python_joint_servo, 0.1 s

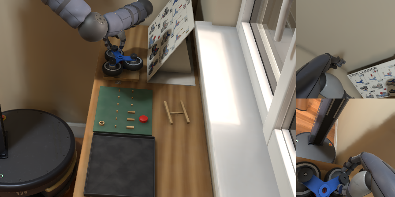R joints 48 30 -70 80 93 -85 -99, 425 -106 838, 0 0 -100, -78 63 0, 30, tips 15 25 125, 24 69 126, 6 69 125, -10 40 66, -21 39 60. L joints 87 -7 -36 71 26 -115 41, 610 -24 1313, 0 0 -100, -100 0 0, 96, tips 15 12 123, 21 -106 124, 4 -106 125, -13 -107 122, -28 -104 102. Torso joints 782. Camera 111 -1605 1815, 24 74 -63, 97 -24 8
right.servo_j([0.846, 0.516, -1.227, 1.399, 1.617, -1.491, -1.721])
right.gripper.move(0.030)
right.move_thumb(0.015, 0.025, 0.125)
right.move_index(0.024, 0.069, 0.126)
right.move_middle(0.006, 0.069, 0.125)
right.move_ring(-0.010, 0.040, 0.066)
right.move_little(-0.021, 0.039, 0.060)
left.servo_j([1.519, -0.115, -0.636, 1.247, 0.453, -2.009, 0.718])
left.gripper.move(0.096)
left.move_thumb(0.015, 0.012, 0.123)
left.move_index(0.021, -0.106, 0.124)
left.move_middle(0.004, -0.106, 0.125)
left.move_ring(-0.013, -0.107, 0.122)
left.move_little(-0.028, -0.104, 0.102)
torso.move(0.782)

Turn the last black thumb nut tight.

right.servo_j([0.906, 0.429, -1.292, 1.315, 1.596, -1.646, -1.968])
right.gripper.move(0.021)
right.move_thumb(0.015, 0.030, 0.124)
right.move_index(0.023, 0.064, 0.125)
right.move_middle(0.006, 0.064, 0.125)
